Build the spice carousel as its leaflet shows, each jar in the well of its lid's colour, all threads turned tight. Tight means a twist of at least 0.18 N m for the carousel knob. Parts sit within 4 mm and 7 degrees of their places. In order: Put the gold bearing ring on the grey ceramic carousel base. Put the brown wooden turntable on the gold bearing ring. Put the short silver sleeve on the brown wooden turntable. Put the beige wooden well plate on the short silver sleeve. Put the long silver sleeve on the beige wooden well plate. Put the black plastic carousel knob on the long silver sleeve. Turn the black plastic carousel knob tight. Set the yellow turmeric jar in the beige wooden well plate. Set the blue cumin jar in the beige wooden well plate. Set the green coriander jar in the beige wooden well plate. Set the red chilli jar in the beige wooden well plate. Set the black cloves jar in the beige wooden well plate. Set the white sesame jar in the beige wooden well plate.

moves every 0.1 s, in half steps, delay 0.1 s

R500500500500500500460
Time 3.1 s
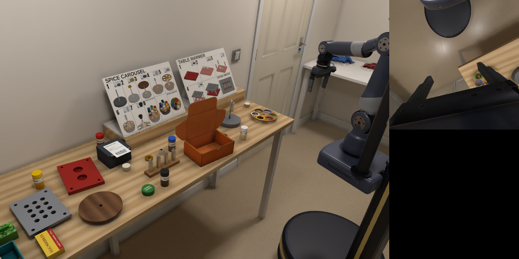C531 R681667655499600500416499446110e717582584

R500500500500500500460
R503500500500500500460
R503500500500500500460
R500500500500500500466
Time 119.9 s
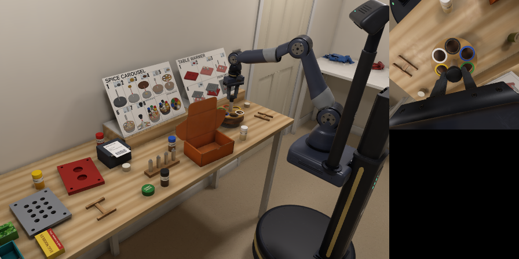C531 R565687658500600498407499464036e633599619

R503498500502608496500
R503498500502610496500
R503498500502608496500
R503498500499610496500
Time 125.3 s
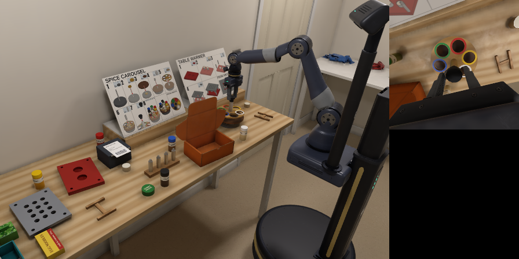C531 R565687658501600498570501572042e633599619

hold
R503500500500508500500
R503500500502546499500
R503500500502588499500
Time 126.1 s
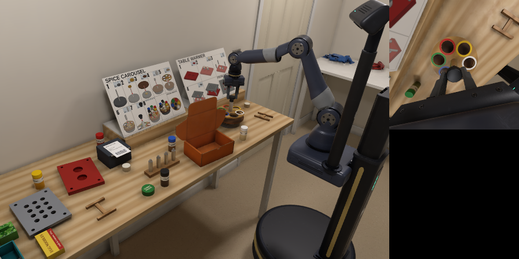C531 R565687658500600498599501514036e633599619

R503500500502608496500
R503500500500610494500
R503500500499610496500
R502500499499608496500
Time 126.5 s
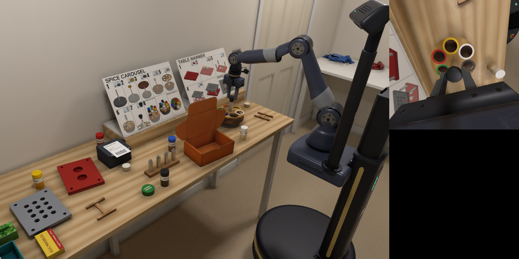C531 R565687658500600499570499429036e633599618

R502500499499610498500
R502500499499610498500
R502500499499610498500
R503500500499608498500
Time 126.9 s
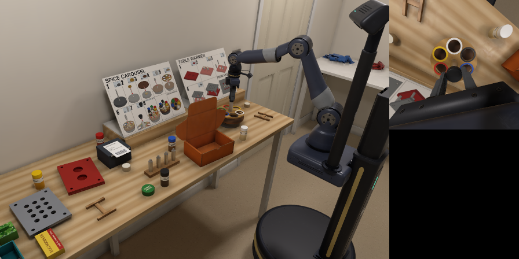C531 R565687658500600499505499400036e633599618

R503500500502610499500
R503500500502610499500
R503500500502610499500
R503500500503608497500
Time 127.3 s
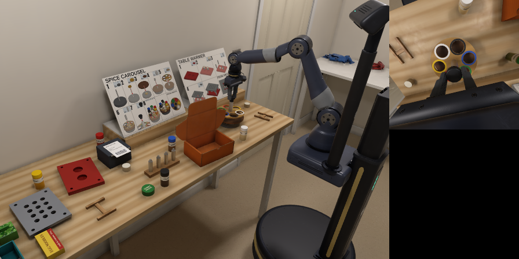C531 R565687658500600498423499437036e633599619

R503500500502608496500
R503500500502608496500
R503500500502610496500
R503500500500608494500
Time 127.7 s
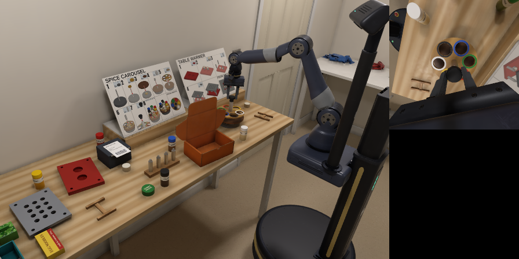C531 R565687658499600498401499515036e634598618

R503500500500608494500
R503500500499610496500
R503500500500608497500
R503500500500608497500
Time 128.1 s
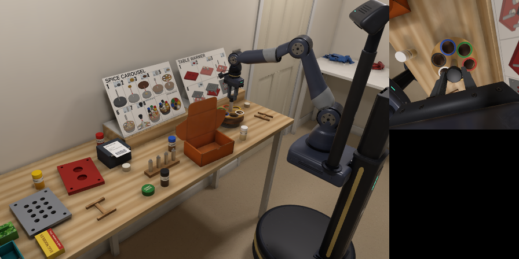C531 R565687658500600499436501577036e633599618

R503500500499608498500
R503500500499602498500
R503500500499564498500
hold
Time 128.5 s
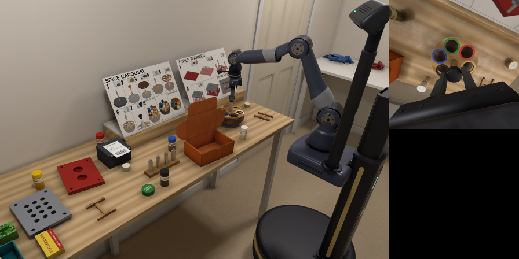C531 R565687658500600499521501598036e633599618

hold
R503500500500500500500
hold
R503500500500500500510
hold
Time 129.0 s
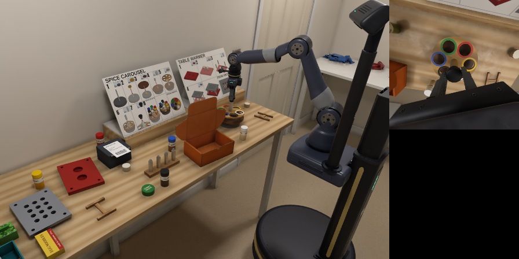C531 R565687658501600499531501595036e633599619

hold
hold
R502498499500494500500
R502498499498458501500
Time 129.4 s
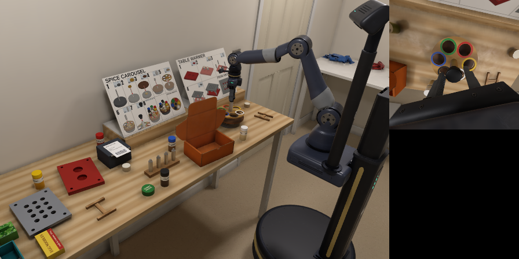C531 R565687658501600499530501595046e633599619

R502498499498422501500
R503498500498406501500
R503498500498404501500
R503498500498402501500
